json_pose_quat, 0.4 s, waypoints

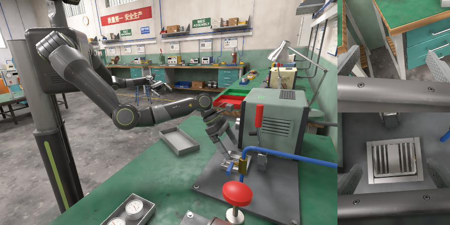R 684 -458 64, 41 -40 -82, -71 -71 0, 106. L 587 334 117, 45 -81 -37, -89 -39 -21, 110. Camera 337 -1002 445, 19 92 -34, 97 -22 -6
{"right": {"position": [0.684, -0.458, 0.064], "rotation": [0.114, 0.881, -0.365, 0.279], "gripper": 0.106}, "left": {"position": [0.587, 0.334, 0.117], "rotation": [0.227, 0.659, -0.501, 0.513], "gripper": 0.110}}

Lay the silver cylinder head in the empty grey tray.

{"right": {"position": [0.701, -0.473, 0.034], "gripper": 0.100}, "left": {"position": [0.587, 0.334, 0.116]}}
